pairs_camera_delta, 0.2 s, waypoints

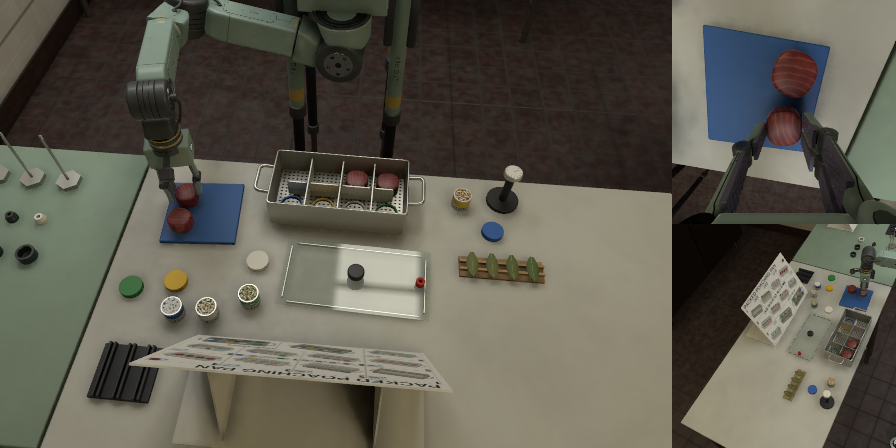R -325 -78 1125, 0 57 82, -99 10 -7, 44. Base. Camera 933, 0 -57 -82

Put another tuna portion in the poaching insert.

position x=+1 y=-8 z=-11 rotation rx=+0.0 ry=+0.0 rz=+0.0 grip=-1 | base forward=+0 left=+0 turn_left=+0.0
